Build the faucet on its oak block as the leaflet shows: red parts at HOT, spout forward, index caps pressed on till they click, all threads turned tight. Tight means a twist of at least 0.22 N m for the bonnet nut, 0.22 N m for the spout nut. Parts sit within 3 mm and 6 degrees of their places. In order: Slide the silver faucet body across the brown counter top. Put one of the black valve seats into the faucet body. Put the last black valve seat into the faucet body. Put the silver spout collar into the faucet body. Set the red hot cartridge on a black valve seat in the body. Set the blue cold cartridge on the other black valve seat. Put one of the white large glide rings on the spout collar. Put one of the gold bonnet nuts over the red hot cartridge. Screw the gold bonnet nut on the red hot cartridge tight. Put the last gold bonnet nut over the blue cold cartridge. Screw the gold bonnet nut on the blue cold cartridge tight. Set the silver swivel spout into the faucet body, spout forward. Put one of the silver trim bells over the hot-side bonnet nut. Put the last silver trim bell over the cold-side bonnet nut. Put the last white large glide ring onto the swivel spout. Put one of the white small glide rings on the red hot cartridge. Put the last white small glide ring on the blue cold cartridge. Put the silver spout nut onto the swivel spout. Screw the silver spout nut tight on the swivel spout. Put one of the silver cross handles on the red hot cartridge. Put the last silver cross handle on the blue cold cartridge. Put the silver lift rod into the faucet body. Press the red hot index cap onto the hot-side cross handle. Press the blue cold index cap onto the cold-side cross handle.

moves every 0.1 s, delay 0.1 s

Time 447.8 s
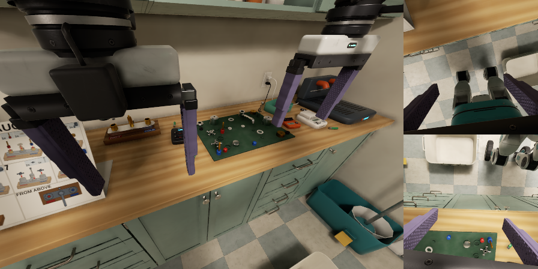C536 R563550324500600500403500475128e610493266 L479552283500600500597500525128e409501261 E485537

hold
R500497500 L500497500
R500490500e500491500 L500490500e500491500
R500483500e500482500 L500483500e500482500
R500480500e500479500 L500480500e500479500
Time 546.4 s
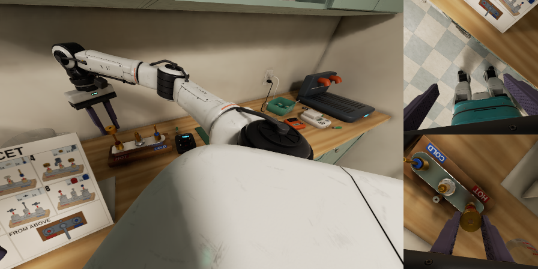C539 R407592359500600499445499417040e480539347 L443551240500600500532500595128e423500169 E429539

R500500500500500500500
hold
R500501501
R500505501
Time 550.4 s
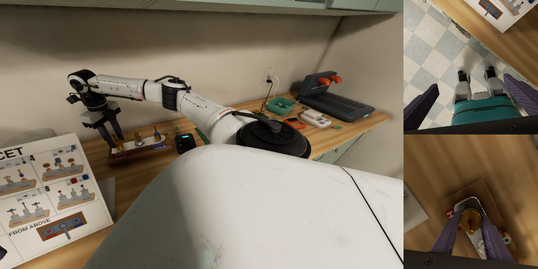C539 R407609359499600500535500594040e481548348 L443551240500600500532500595128e423500169 E429539

R500501500500554500500
R500501500500554500500
R500501500499554500500
R500501500499554500500
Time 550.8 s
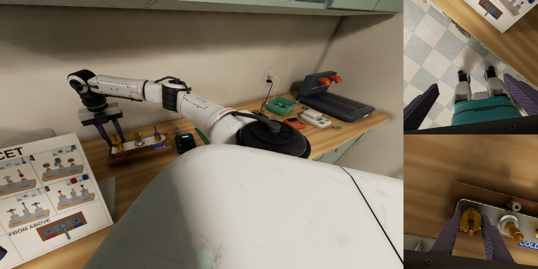C539 R407609359500600500592500538040e481549348 L443551240500600500532500595128e423500169 E429539

R500500500500554500500
R500500500500554500500
R500500500500553500500
R499500500500553500500
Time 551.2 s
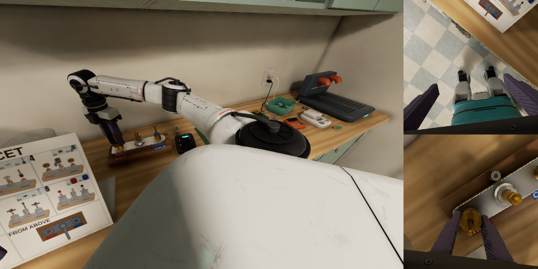C539 R407609359500600500586500450040e481550347 L443551240500600500532500595128e423500169 E429539

R499500500499554500500
R499500500500554500500
R499500500500550499510
R499500500499531500500
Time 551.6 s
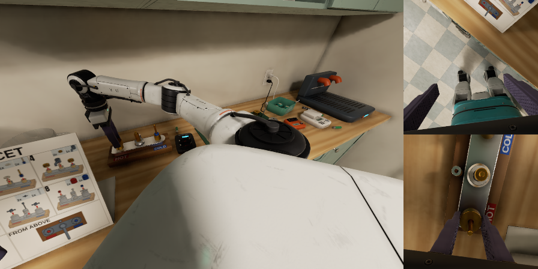C539 R407609359500600500533500406040e481551347 L443551240500600500532500595128e423500169 E429539

R499500500500511500500
hold
R500500500
hold
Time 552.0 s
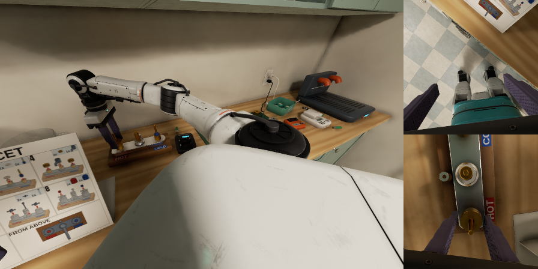C539 R407609359501600500515500401050e480551347 L443551240500600500532500595128e423500169 E429539

hold
R500500500499477500500
R500500500499454500500
R500500500500446501500
R500500500500446501500
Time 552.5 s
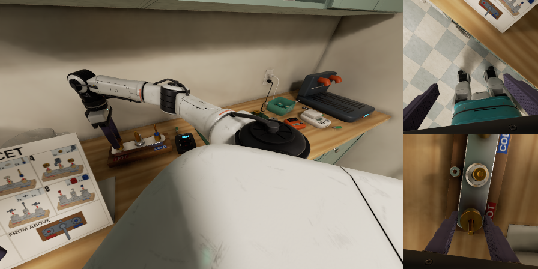C539 R407609359501600499547499412050e480550347 L443551240500600500532500595128e423500169 E429539

R500500500500446500500
R499500500500446500500
R499500500500446501500
R500500500500446501500
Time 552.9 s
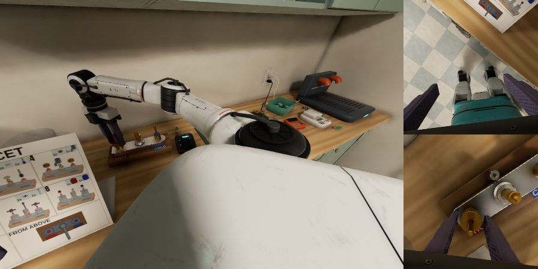C539 R407609359501600500597499475050e480550347 L443551240500600500532500595128e423500169 E429539

R501500500500445501500
R500500500500445500500
R500500501500446500500
R500500500500446500500
